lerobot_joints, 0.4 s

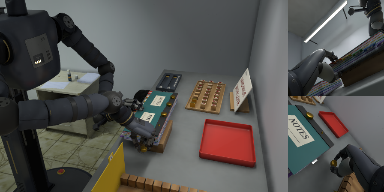R joints 74 39 -91 95 49 -52 48, 599 -117 853, 0 0 -100, 93 37 0, 11, tips 16 28 124, 16 63 125, 6 45 63, -10 43 56, -22 42 51. L joints 28 32 -90 92 -88 -91 120, 501 114 848, 99 2 -17, -17 -1 -99, 34, tips 15 -21 124, 24 -71 125, 7 -71 125, -11 -43 55, -22 -42 51. Torso joints 684. Base. Camera 846 -816 1433, -29 84 -45, 95 32 -2
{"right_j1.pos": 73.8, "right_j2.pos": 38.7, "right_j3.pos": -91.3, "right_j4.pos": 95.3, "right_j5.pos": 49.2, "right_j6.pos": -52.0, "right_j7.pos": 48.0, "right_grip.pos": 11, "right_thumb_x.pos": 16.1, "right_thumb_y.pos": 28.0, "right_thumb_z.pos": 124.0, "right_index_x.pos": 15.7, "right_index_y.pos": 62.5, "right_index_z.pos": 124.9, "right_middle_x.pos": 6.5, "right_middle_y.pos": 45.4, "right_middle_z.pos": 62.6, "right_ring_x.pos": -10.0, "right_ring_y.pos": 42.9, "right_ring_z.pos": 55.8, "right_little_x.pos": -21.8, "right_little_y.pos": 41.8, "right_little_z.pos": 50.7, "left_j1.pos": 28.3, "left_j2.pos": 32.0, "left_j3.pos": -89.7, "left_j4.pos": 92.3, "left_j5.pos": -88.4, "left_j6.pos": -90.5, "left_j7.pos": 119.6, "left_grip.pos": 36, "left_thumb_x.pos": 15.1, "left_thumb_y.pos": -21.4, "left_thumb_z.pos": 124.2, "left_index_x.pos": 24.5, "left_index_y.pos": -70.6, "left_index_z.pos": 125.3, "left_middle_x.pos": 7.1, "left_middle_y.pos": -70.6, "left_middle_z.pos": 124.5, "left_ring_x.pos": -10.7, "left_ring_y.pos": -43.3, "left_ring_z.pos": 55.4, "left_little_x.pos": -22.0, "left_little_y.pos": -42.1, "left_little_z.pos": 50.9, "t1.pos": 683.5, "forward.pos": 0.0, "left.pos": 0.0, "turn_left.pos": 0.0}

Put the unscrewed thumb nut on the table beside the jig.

{"right_j1.pos": 67.8, "right_j2.pos": 36.8, "right_j3.pos": -91.4, "right_j4.pos": 91.6, "right_j5.pos": 41.1, "right_j6.pos": -50.8, "right_j7.pos": 55.0, "right_grip.pos": 0, "right_thumb_x.pos": 18.6, "right_thumb_y.pos": 43.8, "right_thumb_z.pos": 120.0, "right_index_x.pos": 17.5, "right_index_y.pos": 48.4, "right_index_z.pos": 119.9, "right_middle_x.pos": 6.5, "right_middle_y.pos": 45.4, "right_middle_z.pos": 62.6, "right_ring_x.pos": -10.2, "right_ring_y.pos": 43.2, "right_ring_z.pos": 55.7, "right_little_x.pos": -21.4, "right_little_y.pos": 41.8, "right_little_z.pos": 50.6, "left_j1.pos": 28.3, "left_j2.pos": 32.3, "left_j3.pos": -89.8, "left_j4.pos": 92.9, "left_j5.pos": -88.1, "left_j6.pos": -90.3, "left_j7.pos": 119.2, "left_grip.pos": 20, "left_thumb_x.pos": 19.1, "left_thumb_y.pos": -67.4, "left_thumb_z.pos": 104.2, "left_index_x.pos": 21.5, "left_index_y.pos": -49.1, "left_index_z.pos": 118.3, "left_middle_x.pos": 5.7, "left_middle_y.pos": -50.5, "left_middle_z.pos": 116.5, "left_ring_x.pos": -10.0, "left_ring_y.pos": -43.7, "left_ring_z.pos": 54.9, "left_little_x.pos": -21.5, "left_little_y.pos": -42.1, "left_little_z.pos": 50.9, "t1.pos": 683.8, "forward.pos": 0.0, "left.pos": 0.0, "turn_left.pos": 0.0}
